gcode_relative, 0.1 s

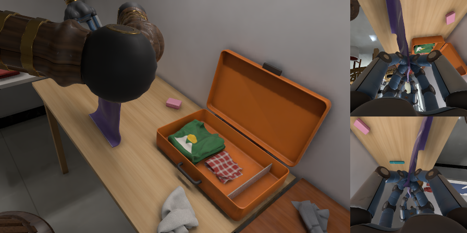R 679 -59 363, 15 53 -83, -73 63 27, 5, tips 0 -14 175, 10 2 174, 0 11 175, -11 -4 173. L 678 167 362, 15 -53 -84, 73 63 -26, 5, tips 0 13 175, 11 -1 174, 2 -12 175, -11 4 174. Base. Camera 242 -866 850, 53 59 -61, 78 -62 8

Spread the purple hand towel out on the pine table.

T1 G91 G1 X8.5 Y-0.4 Z-7.0 A0.2 B-0.3 C-0.2 S0.0
T2 G91 G1 X8.9 Y0.1 Z-6.5 A0.1 B-0.2 C0.0 S0.6
